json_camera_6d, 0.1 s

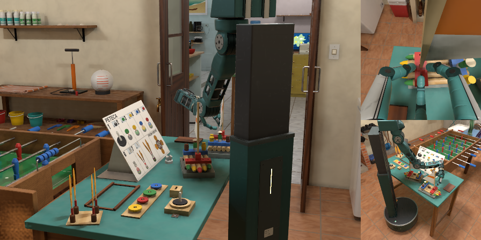R 195 24 2208, 64 76 4, -56 51 -65, 27, tips 0 -22 152, 19 11 152, -18 11 153. Base. Camera 668, -1 -97 -23
{"arm": {"position": [0.195, 0.024, 2.208], "rotation": [0.521, -0.398, -0.755, -0.560, 0.508, -0.654], "gripper": 0.027, "thumb": [0.000, -0.022, 0.152], "index": [0.019, 0.011, 0.152], "middle": [-0.018, 0.011, 0.153]}, "base": [0.000, 0.000, 0.000]}

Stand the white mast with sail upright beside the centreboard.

{"arm": {"position": [0.180, 0.018, 2.211], "rotation": [0.520, -0.398, -0.755, -0.560, 0.508, -0.654], "gripper": 0.027, "thumb": [0.000, -0.022, 0.152], "index": [0.019, 0.011, 0.152], "middle": [-0.018, 0.010, 0.152]}, "base": [0.000, 0.000, 0.000]}
